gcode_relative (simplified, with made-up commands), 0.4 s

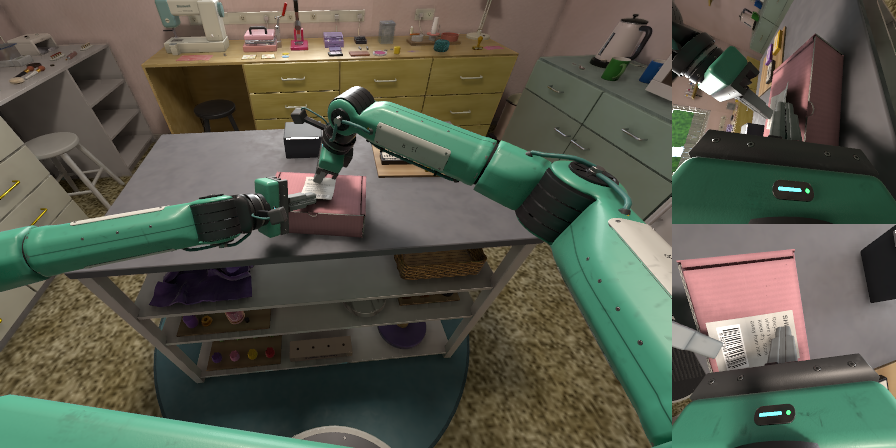R 679 119 889, 21 38 -90, 97 2 23, 0. L 587 124 898, 72 -62 -31, -40 -1 -91, 0. Base. Head 7 46. Camera 115 5 1302, 70 9 -71, 12 -99 0

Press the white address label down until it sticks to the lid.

T1 G91 G1 X0.0 Y0.0 Z0.0 A0.0 B0.0 C0.0 S0.4
T2 G91 G1 X-0.3 Y-0.1 Z-0.2 A0.1 B-0.1 C0.1 S13.2
